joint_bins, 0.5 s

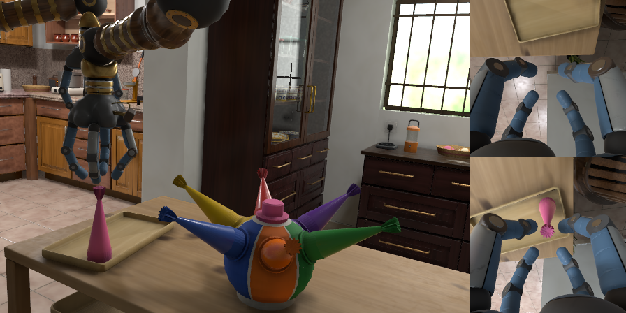R joints -18 65 -95 82 66 -82 -56, 399 335 222, 0 0 -100, -93 36 0, 51, tips 0 -36 179, 36 0 179, 0 35 178, -36 0 178. L joints -74 -59 88 124 62 -105 90, 417 558 342, 0 0 -100, -26 -97 0, 52, tips 0 36 179, 36 0 178, 0 -36 178, -36 0 179. Torso joints 592. Camera 228 -653 466, 46 87 -19, 89 -46 6

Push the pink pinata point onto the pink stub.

124 121 122 114 124 140 123 68 128 128 128 128 128 128 128 128 128 128 128 128 128 128 128 128 128 128 128 69 128 128 128 128 128 128 128 128 128 128 128 128 129
